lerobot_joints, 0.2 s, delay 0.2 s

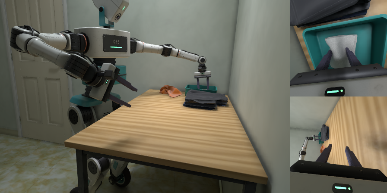R joints 90 68 -107 76 -23 69 -8, 500 -280 946, 10 86 -51, -6 -50 -86, 58. L joints 82 67 -104 36 108 -68 -104, 456 701 815, 13 4 -99, -94 -32 -13, 59. Torso joints 344. Base. Camera 997 -857 1120, -58 79 -22, 80 59 2
{"right_j1.pos": 90.0, "right_j2.pos": 67.8, "right_j3.pos": -107.3, "right_j4.pos": 76.4, "right_j5.pos": -22.5, "right_j6.pos": 68.9, "right_j7.pos": -7.7, "right_grip.pos": 46, "left_j1.pos": 81.8, "left_j2.pos": 66.9, "left_j3.pos": -103.7, "left_j4.pos": 36.3, "left_j5.pos": 107.6, "left_j6.pos": -67.6, "left_j7.pos": -104.0, "left_grip.pos": 46, "t1.pos": 344.4, "forward.pos": 0.0, "left.pos": 0.0, "turn_left.pos": 0.0}

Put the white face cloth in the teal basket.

{"right_j1.pos": 90.1, "right_j2.pos": 67.8, "right_j3.pos": -107.4, "right_j4.pos": 76.5, "right_j5.pos": -22.6, "right_j6.pos": 68.9, "right_j7.pos": -7.6, "right_grip.pos": 46, "left_j1.pos": 81.8, "left_j2.pos": 66.9, "left_j3.pos": -103.8, "left_j4.pos": 36.4, "left_j5.pos": 107.2, "left_j6.pos": -68.4, "left_j7.pos": -103.7, "left_grip.pos": 56, "t1.pos": 344.3, "forward.pos": 0.0, "left.pos": 0.0, "turn_left.pos": 0.0}
